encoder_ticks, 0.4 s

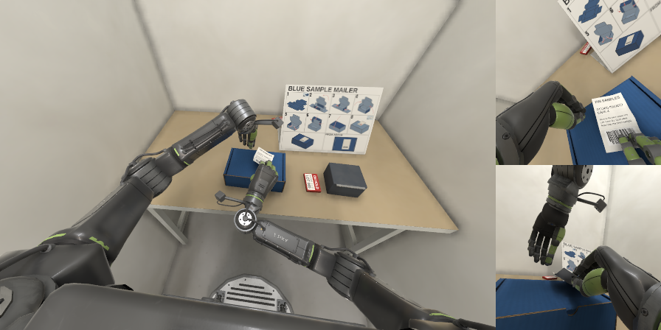R joints 27 6 -71 92 -72 -86 109, 514 5 115, 91 -2 -41, 36 -43 83, 0, tips 15 40 123, 21 51 125, 3 50 125, -12 46 121, -28 49 109. L joints 63 16 -56 85 31 -87 49, 596 54 139, -1 0 -100, -100 4 1, 0, tips 14 -41 124, 21 -50 126, 4 -50 125, -13 -51 122, -28 -53 109. Torso joints 417. Base. Head 7 49. Camera 101 9 583, 65 8 -75, 12 -99 0
2354,2118,1243,3094,1226,1066,3285,0,15,40,123,21,51,125,3,50,125,-12,46,121,-28,49,109,2759,2234,1410,3021,2402,1060,2601,0,14,-41,124,21,-50,126,4,-50,125,-13,-51,122,-28,-53,109,417,0,0,2048,2124,2602

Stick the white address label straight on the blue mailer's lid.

2349,2118,1241,3092,1222,1065,3289,1,16,50,120,20,44,123,4,46,123,-12,46,121,-28,49,109,2759,2232,1409,3019,2399,1062,2602,0,15,-45,123,21,-49,125,4,-49,125,-13,-51,122,-28,-53,109,417,0,0,2048,2124,2602
